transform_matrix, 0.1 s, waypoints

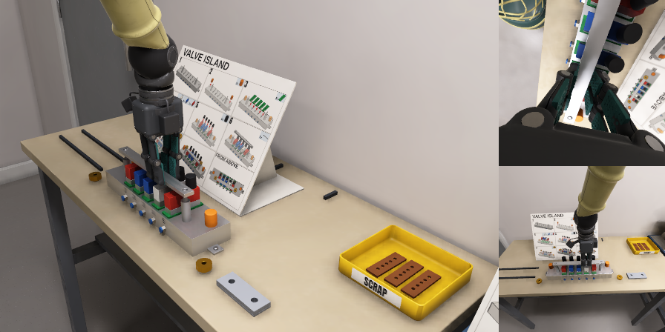R 558 -328 118, 0 0 -100, 99 -14 0, 21. Camera 17 -1045 570, 66 60 -45, 67 -74 0
matrix: 0.139 0.990 -0.003 0.558 0.990 -0.139 -0.004 -0.328 -0.004 -0.003 -1.000 0.118; gripper: 0.021

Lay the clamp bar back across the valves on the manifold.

matrix: 0.138 0.990 -0.003 0.558 0.990 -0.138 -0.003 -0.327 -0.004 -0.003 -1.000 0.116; gripper: 0.000
